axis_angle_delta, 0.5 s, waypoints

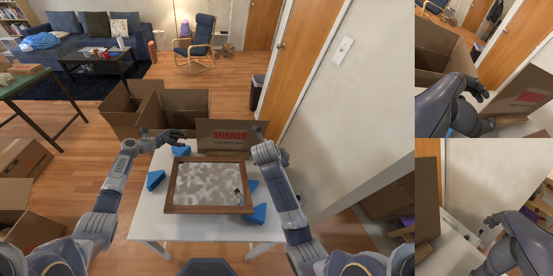R 515 -268 156, 32 5 -94, 28 -96 4, 96, tips 15 -12 123, 23 106 124, 6 106 125, -10 40 67, -22 39 60. L 631 116 156, -5 -93 -35, -100 5 1, 36, tips 15 -21 124, 24 -72 125, 7 -72 125, -10 -40 66, -21 -39 60. Base. Head 0 46. Camera 115 0 707, 70 0 -72, 0 -100 0

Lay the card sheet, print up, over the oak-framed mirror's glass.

right position: 0.0 0.0 0.0; rotation: 0.98 -0.01 0.17 0.1; thumb: 0.0 0.0 0.0; index: -0.1 0.0 0.0; middle: 0.0 0.0 0.0; ring: 0.0 0.0 0.0; little: 0.0 0.0 0.0
left position: 3.8 -3.6 -1.6; rotation: -1.00 0.02 0.04 12.3; gripper: 3.6; thumb: 0.0 0.0 0.0; index: 0.0 0.0 0.0; middle: 0.0 0.0 0.0; ring: 0.0 0.0 0.0; little: 0.0 0.0 0.0
base: 0.0 0.0 0.0
